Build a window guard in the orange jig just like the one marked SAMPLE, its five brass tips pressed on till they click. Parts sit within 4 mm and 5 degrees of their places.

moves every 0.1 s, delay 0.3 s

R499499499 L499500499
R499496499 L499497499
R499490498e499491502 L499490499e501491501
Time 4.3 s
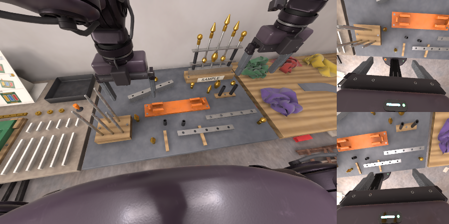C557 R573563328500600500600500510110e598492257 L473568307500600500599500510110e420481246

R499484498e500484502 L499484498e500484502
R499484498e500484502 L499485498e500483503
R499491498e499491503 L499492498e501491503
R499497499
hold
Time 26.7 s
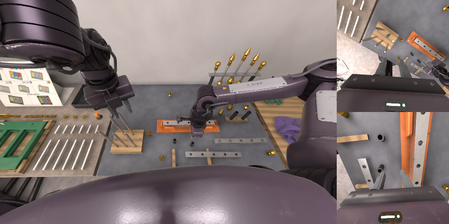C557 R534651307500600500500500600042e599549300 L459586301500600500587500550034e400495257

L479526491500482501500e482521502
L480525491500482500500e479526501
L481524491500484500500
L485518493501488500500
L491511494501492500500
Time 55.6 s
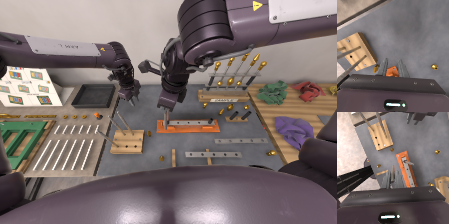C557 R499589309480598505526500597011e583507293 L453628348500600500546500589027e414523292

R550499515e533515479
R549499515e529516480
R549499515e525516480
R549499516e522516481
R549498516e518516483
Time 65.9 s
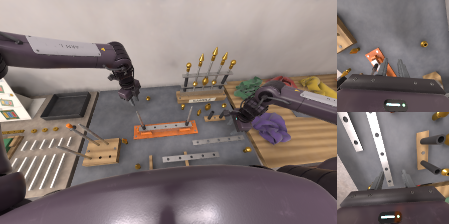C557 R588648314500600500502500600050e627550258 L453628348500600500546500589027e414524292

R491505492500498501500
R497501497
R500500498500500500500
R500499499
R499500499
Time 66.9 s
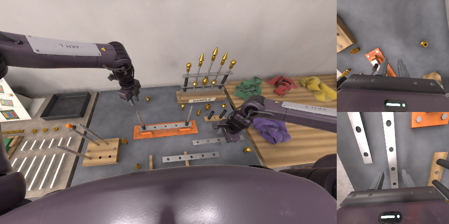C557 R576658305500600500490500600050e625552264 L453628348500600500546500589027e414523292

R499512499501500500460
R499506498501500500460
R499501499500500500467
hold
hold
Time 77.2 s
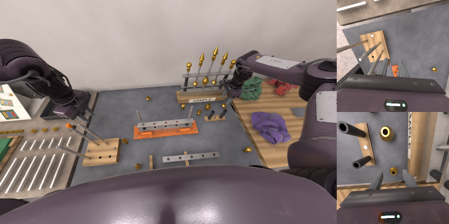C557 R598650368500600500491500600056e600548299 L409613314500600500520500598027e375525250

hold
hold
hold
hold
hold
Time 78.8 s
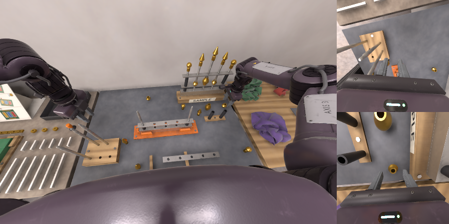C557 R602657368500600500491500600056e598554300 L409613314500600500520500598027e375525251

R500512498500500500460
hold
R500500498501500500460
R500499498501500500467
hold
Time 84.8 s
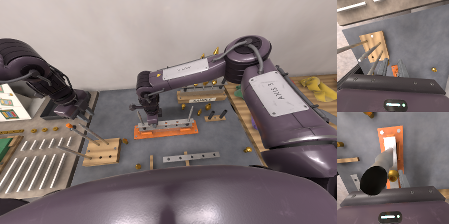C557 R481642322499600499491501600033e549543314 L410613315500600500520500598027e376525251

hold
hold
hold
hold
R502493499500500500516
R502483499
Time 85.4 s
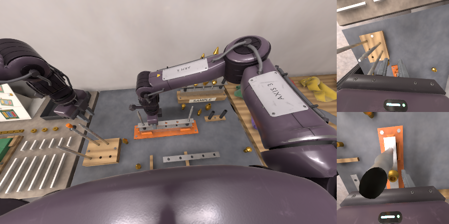C557 R481642322499600499491501600049e549543314 L410613315500600500520500598027e376525251

R505473503e504482498
R511465509e511476497
R521471518e516475496
R531490528e519484497
R538504536e520496499
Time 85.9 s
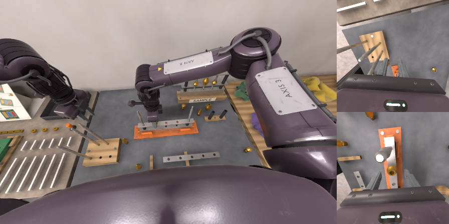C557 R481636322499600499491501600065e551539313 L410613315500600500520500598027e376525251

R540510538
R540511536
R541512533501500500500
R543511530
R546511527
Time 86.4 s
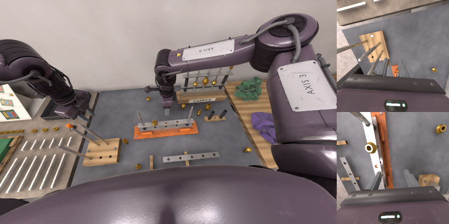C557 R500632340499600499491501600065e562533312 L410614315500600500520500598027e376525251

R548512523
R550512520
R551511516501500499500
R552511512
R553512508e526513492
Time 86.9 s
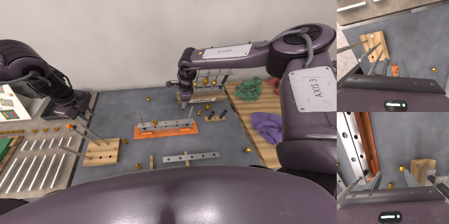C557 R522638355499600499491500600065e574536311 L409614315500600500520500598027e376525251

R554511505e526515491
R553511504e522512491
R550510504e519513491
R543509503e514512493
R531506502e508507496
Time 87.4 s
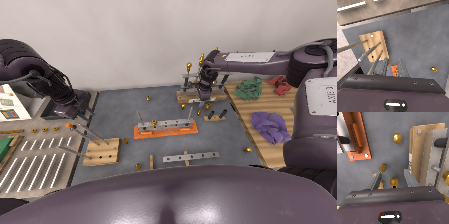C557 R553645361500600500491500600065e588541306 L409613314500600500520500598027e375525251

R518503501e502504499
R508501499500500499500
hold
R499498499
hold
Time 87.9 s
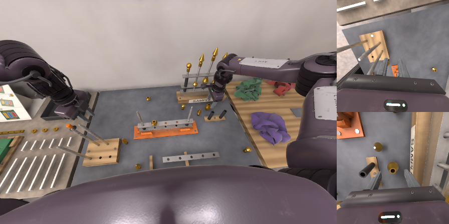C557 R570650363500600500491500600065e596545301 L409614315500600500520500598027e375525251

hold
hold
hold
R499499499
hold
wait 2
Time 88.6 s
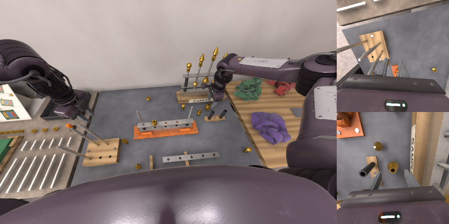C557 R570649363500600500491500600065e596545301 L409613315500600500520500598027e375525251

R499509498
R498520498
R499527499
R500528499501500501460
R500524499501500501460
R501516499500500500460
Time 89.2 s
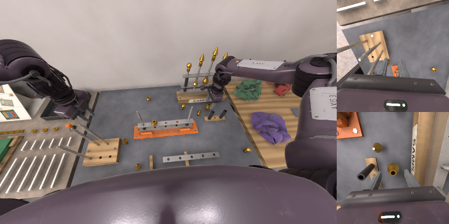C557 R570654363500600500491500600065e595548302 L409613315500600500520500598027e375525251

R500508499
R500502498
R500499498500500500460
R500498499500500500460
R500499499500500500490
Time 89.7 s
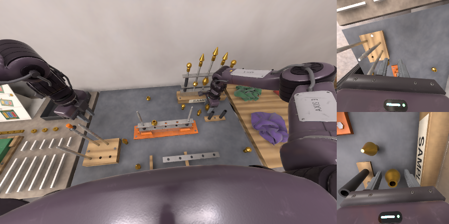C557 R570665363500600500491500600058e592554304 L409613314500600500520500598027e375525251

R500499499501500500490
R500498499501500500490
hold
hold
hold
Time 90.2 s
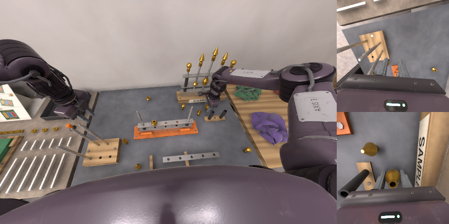C557 R569665363500600500491500600038e593554304 L409613315500600500520500598027e375525251

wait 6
R500487498
R499475498
R494463498
R487456497e500478499
R472459496e491479504
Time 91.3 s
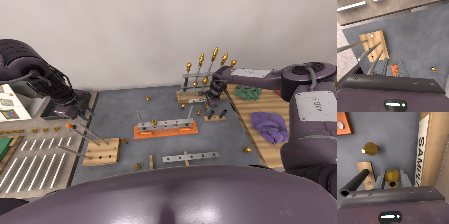C557 R569663363500600500491500600038e593553303 L409613314500600500520500598027e375525250

R459467494
R450478494
R448487493
R448491489
R449491485
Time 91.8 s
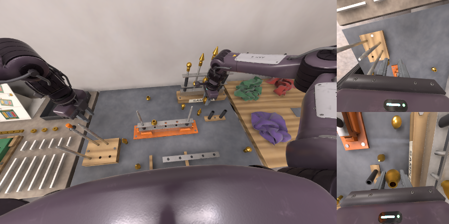C557 R558643362500600501491499600038e593542303 L409613315500600500520499598027e375525251

R451490480e474497510
R453490475e474497509
R456490470e478498507
R460490465e481496505
R464490461e482488503
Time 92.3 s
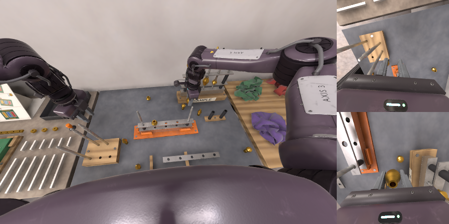C557 R532638357500600501491500600038e581541308 L409613314500600500520500598027e376525250

R467490459e480490503
R470491459e480494503
R472491462e478487501
R479493470e480487500
R486495479
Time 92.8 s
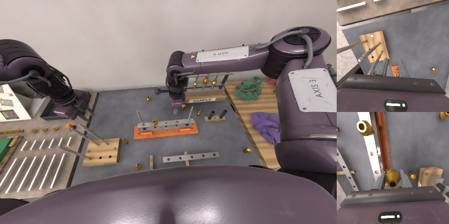C557 R507634337500600501491499600038e572537311 L409613314500600500520500598027e376525251

R493497489
hold
hold
hold
hold
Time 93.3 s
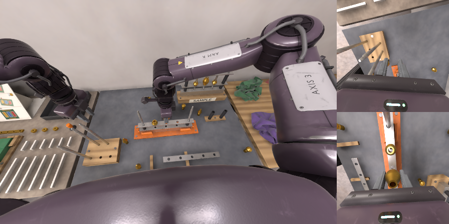C557 R497631323500600501491499600038e564533312 L410613315500600500520500598027e376525251

hold
hold
R502499499
hold
hold
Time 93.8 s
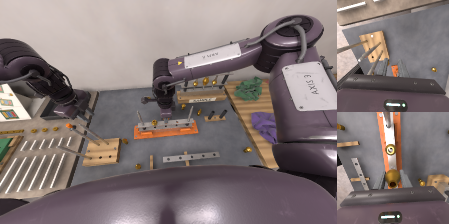C557 R496631323500600500491500600038e564533312 L409613315500600500520500598027e376525251

hold
hold
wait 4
R501505499
R501512499499500500500
R501516499
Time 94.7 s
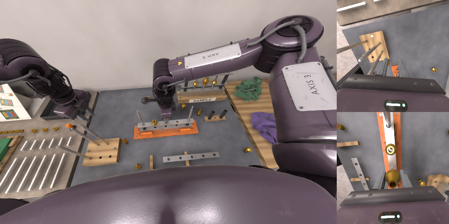C557 R497631323500600501491499600038e564533312 L409613315500600500520500598027e376525251

R501515499499500501500
R502512499
R502507499
R501502498
hold
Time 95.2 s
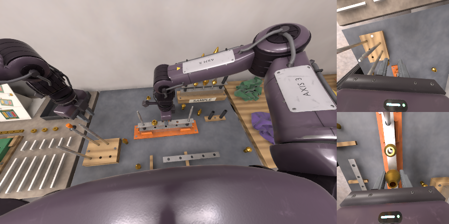C557 R497638323500600499490501600038e563537313 L410613315500600500520500598027e376525251

hold
R501499499
hold
hold
R501500499500500500519
hold
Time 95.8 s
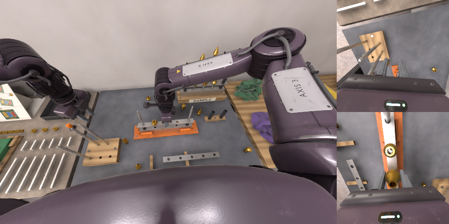C557 R497640323500600499491501600038e563539313 L409613315500600500520500598027e376525251

hold
hold
hold
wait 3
R501494499
R501485499
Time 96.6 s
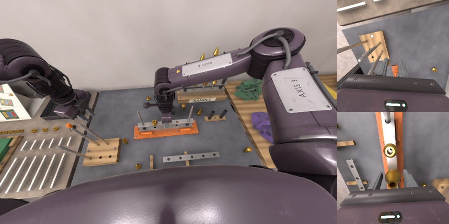C557 R497640323500600499490501600057e563539313 L409613315500600500520500598027e376525251

R501475499
R502465499
R509461500e510475493
R522463501e518467488
R535473502e528474486
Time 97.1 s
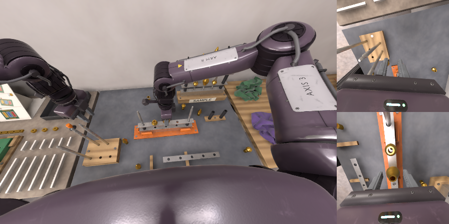C557 R497634323500600499490501600057e564536312 L410613315500600500520500598027e376525251

R545489503e537490486
R550499504500500500500e540500486
R552502504e540502484
R551502504
R550502504
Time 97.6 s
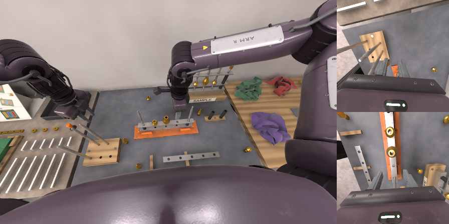C557 R513619325499600499491501600057e578524306 L410613315500600500520500598027e376525251

R551502504501500499500
R551502504
R551502504e529505476
R551502504e527506475
R548504504e524510477
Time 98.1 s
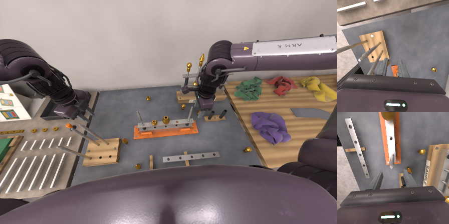C557 R538620327500600500491500600057e600526294 L409613315500600500520500598027e376525251

R544508503e520514480
R533511502e513513487
R517515500
R505513500
R501506500
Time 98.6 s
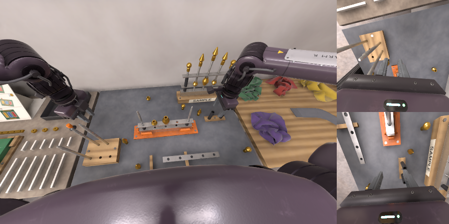C557 R564623330500600500491500600057e615532280 L409613315500600500520500598027e375525251

hold
hold
R500499498
hold
R500500500500500500486
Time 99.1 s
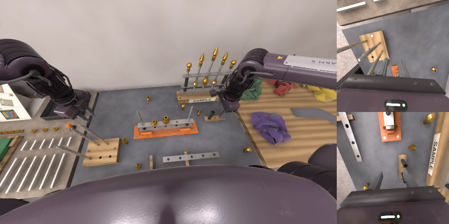C557 R569628330500600500491500600057e617535279 L409613315500600500520500598027e376525251

R500505506
R500512513
R501518520
R502522525
R502519521501500500500e489512517
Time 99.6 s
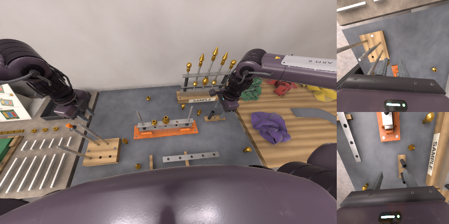C557 R569630332500600500491500600057e616535280 L409613315500600500520500598027e375525251

R501513515
R501506506
hold
hold
R500499499
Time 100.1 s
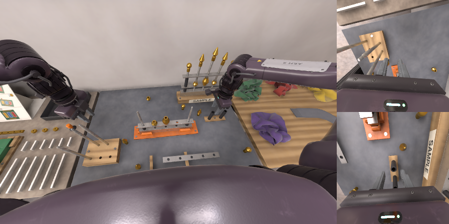C557 R570640343500600500490500600043e610539288 L409614315500600500520500598027e375525251

R500501500
R499507500
R499513499
R499518499e496514506
R500520499500500500460e498516505
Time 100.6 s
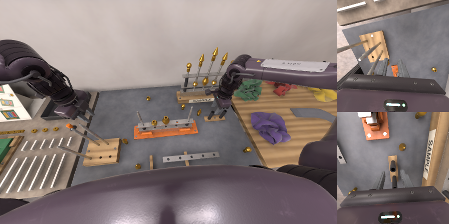C557 R570640343500600500491500600043e610539289 L409614315500600500520500598027e375525251

R501517498500500500460e498511504
R501512499501500500460e495505505
R500506499
R499500499500500500472
hold
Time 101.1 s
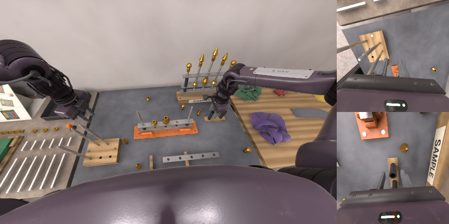C557 R569650343500600500491500600035e609545291 L409613315500600500520500598027e375525251

hold
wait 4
R500490499
R500479499
R500468499
R499460498
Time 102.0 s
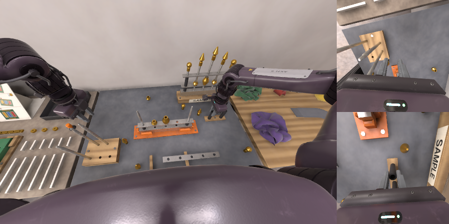C557 R569650343501600500491500600020e608544291 L409613315500600500520500598027e375525251

R494454496
R488453494
R479455491e493477502
R472459488e489472504
R468461486e485469505
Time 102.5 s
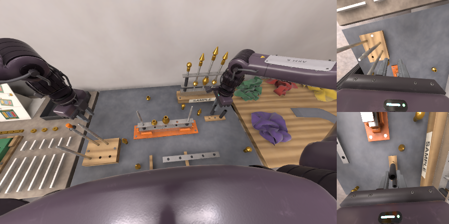C557 R568633342500600500491500600020e611539287 L409613315500600500520500598027e375525251

R467463485e482468504
R467463485e480467503
R468464485e479467501
R468463486e476465498
R468463486e476468497
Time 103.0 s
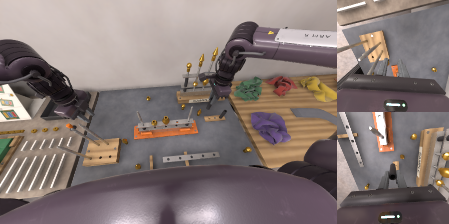C557 R553611337501600500491500600020e606525287 L409614315500600500520500598027e375525251

R469465486e476471495
R472468487e477474494
R479475489e482482496
R486483493
R494491497
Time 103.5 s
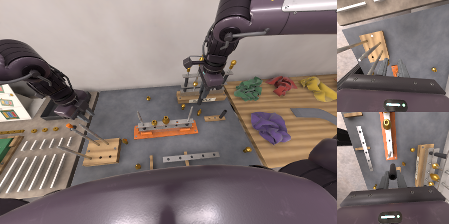C557 R535591330501600500491500600020e594507286 L409613315500600500520500598027e376525251

hold
R502500499
hold
hold
hold
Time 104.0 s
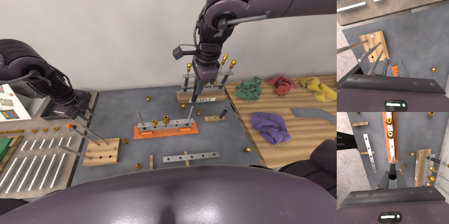C557 R528583327501600500491500600020e590501284 L409613315500600500520500598027e376525251

hold
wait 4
R502507498
R503516498
R503520499
R503519500500501501500
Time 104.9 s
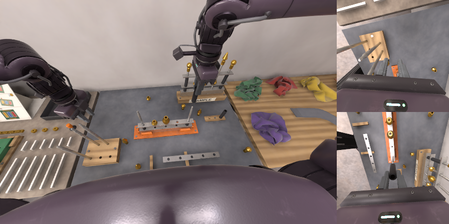C557 R528583327501600500491500600020e590501284 L409613315500600500520500598027e376525251

R502516499
R501512498
R501513498
R501516499
R501519499e496505507
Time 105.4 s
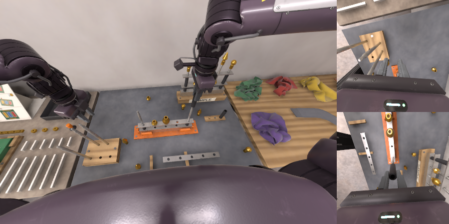C557 R529593327500600500491500600020e591506287 L409613315500600500520500598027e376525251

R501521499
R501527499
R501532499
R501534499e498522516
R501533499e499524516
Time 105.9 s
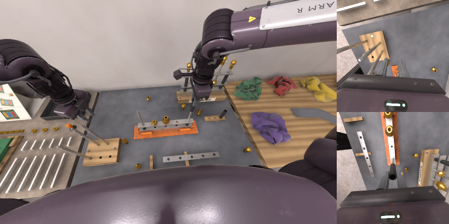C557 R529603327500600500491500600020e591509290 L409613315500600500520500598027e376525251

R501531498
R501528498e498520511
R501521499e499519509
R501513499e501515506
R501506499
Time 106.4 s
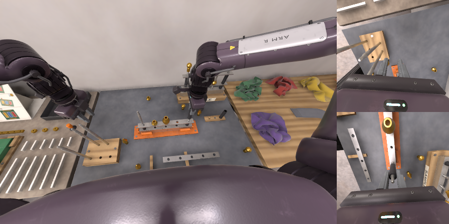C557 R529622327500600500491500600020e590520298 L409614315500600500520500598027e376525251

hold
hold
R501500498500500500516
hold
hold
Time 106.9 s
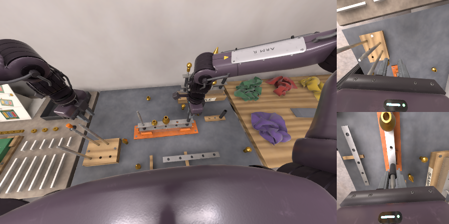C557 R529629327500600500491500600020e591526300 L409613315500600500520500598027e376525251

hold
hold
hold
R501498499
R501490499
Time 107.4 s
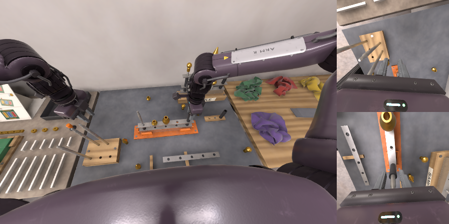C557 R529629327500600500491500600036e591526300 L409613315500600500520500598027e376525251

R500480499
R500470499
R502463499500500500507
R504460500
R510465502e505484488
R524488506
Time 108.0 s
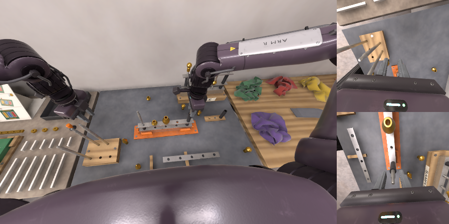C557 R529621326500600500491500600036e592522298 L409613315500600500520500598027e376525251

R537511511
R544523513
R544525513
R543524512e516513491
R542523511e515513491
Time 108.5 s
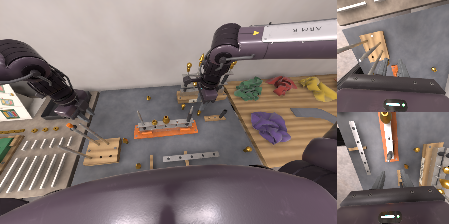C557 R539611330500600500491500600043e600519292 L409614315501600500520499598027e376525251

R542522511501499499500e516519492
R542524512e514521494
R543524513e511520495
R543523512e510520495
R540522511e508520496
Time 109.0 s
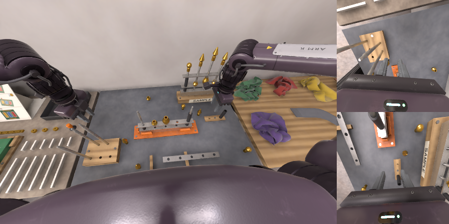C557 R565625337500600500490500600043e610528286 L409613315500600500520499598027e376525251

R536520510e505516498
R527514507e502510500
R518509504
R509505502
hold
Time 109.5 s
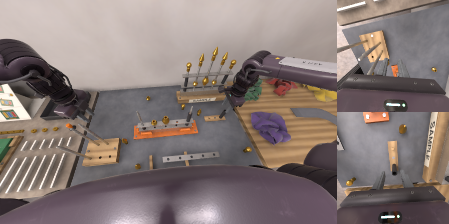C557 R586638344500600500490500600043e615539282 L409613315500600500520500598027e375525251

hold
hold
hold
hold
hold
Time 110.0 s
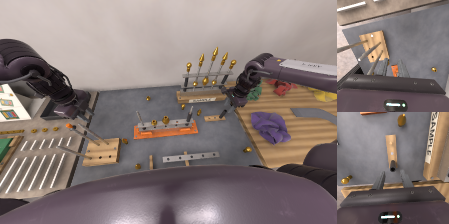C557 R590640345500600500491500600043e616540282 L409613315500600500520500598027e375525251

R499499499
hold
R499499498
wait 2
R499506499
R499513499e498510505
R499519499e497514507
